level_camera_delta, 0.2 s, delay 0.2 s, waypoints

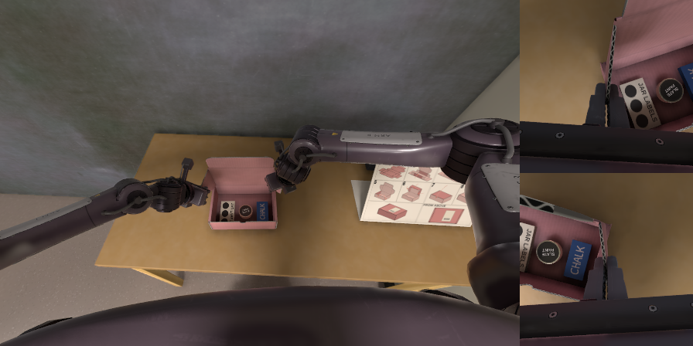R 68 620 381, -7 93 35, 93 -6 36, 2. L -196 639 373, 18 81 57, 92 6 -38, 2. Base. Camera 803, 0 82 57, 100 0 0

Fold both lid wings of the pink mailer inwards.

R486503493505532506501 L518504492505469494501 B500500500
